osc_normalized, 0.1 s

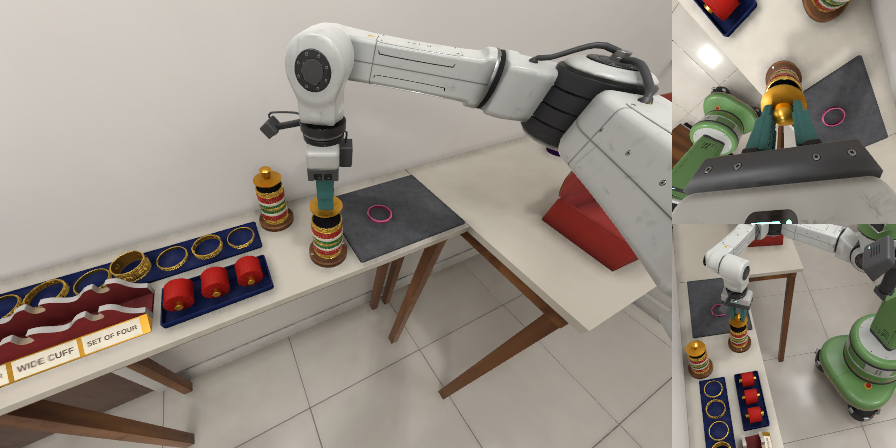R 801 -82 1072, 0 -1 -100, 75 -66 1, 27. Base. Camera 504 143 1381, 53 -45 -72, -64 -77 0

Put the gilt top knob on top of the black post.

[0.000, 0.000, -0.004, -0.001, 0.000, 0.253, 0.55, 0.000, 0.000, 0.000]
